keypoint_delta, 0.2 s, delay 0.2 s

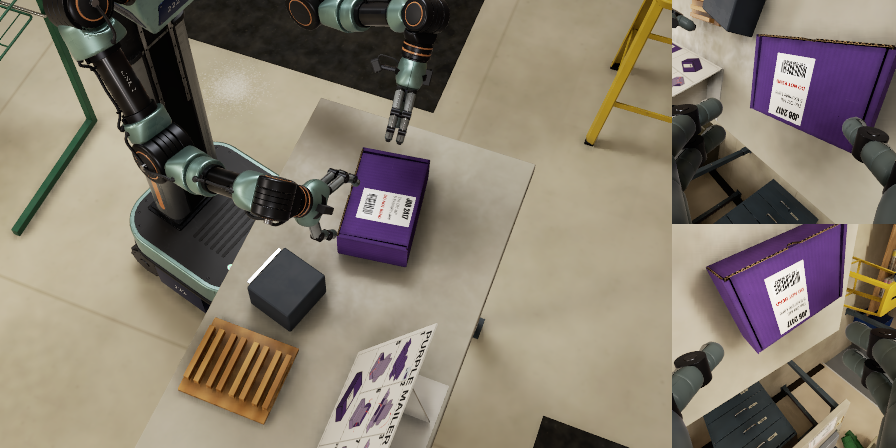R -40 1556 966, 47 78 40, 34 -58 74, 93, tips 0 -56 145, 12 54 147, -12 54 147. L 76 1547 1148, -24 78 -58, 9 61 78, 92, tips 0 55 146, 12 -54 147, -12 -54 147. Base. Camera 1767, -3 86 51, 100 3 0

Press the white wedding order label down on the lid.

done
